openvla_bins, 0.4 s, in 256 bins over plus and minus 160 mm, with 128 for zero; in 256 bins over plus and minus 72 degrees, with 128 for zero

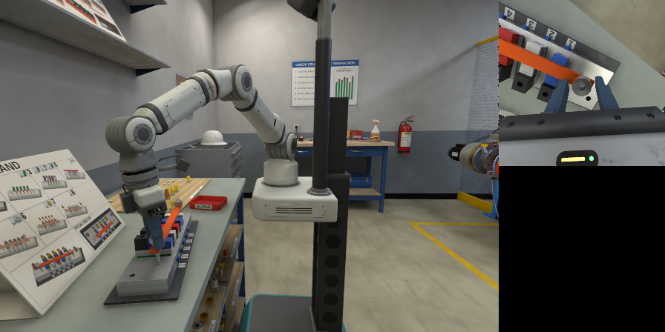R -199 155 558, 12 96 25, 58 13 -81, 40. Base. Camera 347, -2 -98 -18

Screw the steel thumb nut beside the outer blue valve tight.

128 127 128 124 127 133 83 128 128 128
